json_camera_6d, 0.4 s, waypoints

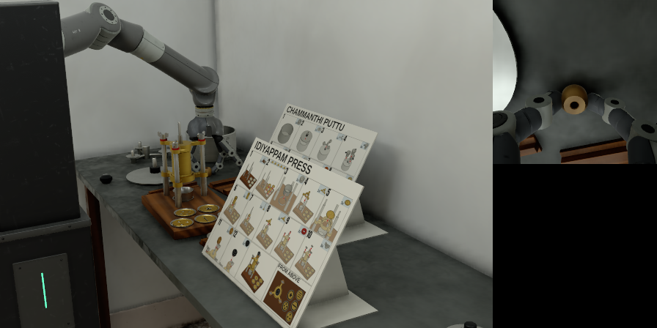R -127 14 2169, 2 96 29, 97 -9 24, 24, tips 0 -25 175, 30 113 166, 0 22 177, -30 112 168. Base. Camera 1437, -3 -96 -29
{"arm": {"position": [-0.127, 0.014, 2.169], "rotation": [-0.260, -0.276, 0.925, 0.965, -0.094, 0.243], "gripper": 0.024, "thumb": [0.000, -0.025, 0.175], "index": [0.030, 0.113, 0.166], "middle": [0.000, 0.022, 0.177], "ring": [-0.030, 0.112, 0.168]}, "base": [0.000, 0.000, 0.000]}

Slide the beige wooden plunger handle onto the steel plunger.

{"arm": {"position": [-0.127, 0.008, 2.167], "rotation": [-0.260, -0.276, 0.925, 0.965, -0.094, 0.243], "gripper": 0.009, "thumb": [0.000, -0.012, 0.170], "index": [0.030, 0.100, 0.174], "middle": [0.000, 0.001, 0.169], "ring": [-0.030, 0.104, 0.172]}, "base": [0.000, 0.000, 0.000]}
